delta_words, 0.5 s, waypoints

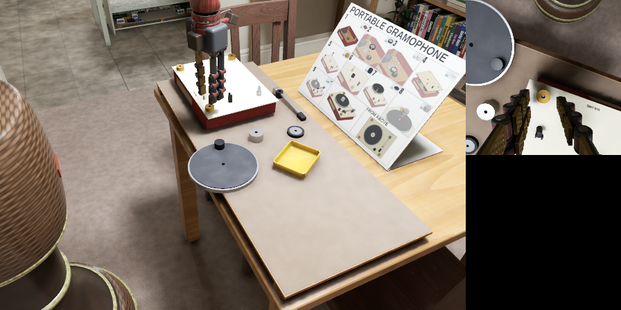R -60 511 846, 0 100 0, -74 -1 68, 38. Base. Camera 658, 0 65 76, 100 0 0

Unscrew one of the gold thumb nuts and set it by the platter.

R left 1 down 36 tipaway 0 B500500500
